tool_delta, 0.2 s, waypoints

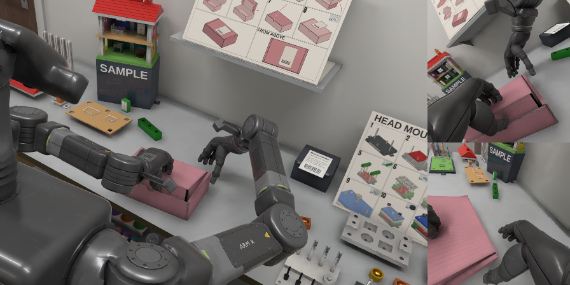R 78 718 880, -33 92 -21, -30 11 95, 88, tips 15 -2 125, 22 104 125, 4 98 126, -12 97 121, -28 98 106. L -45 695 793, 17 92 34, -30 38 -88, 37, tips 15 -22 125, 21 -73 125, 4 -76 126, -12 -76 121, -28 -71 109. Base. Camera 793, 7 58 81, 99 -13 0

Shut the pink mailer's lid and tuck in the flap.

R458498475471482519488t500509499i500501500m500489500r500488500l500494503 L499512514503499500518t500511500i500489500m500491500r500492500l500489500 B500500500
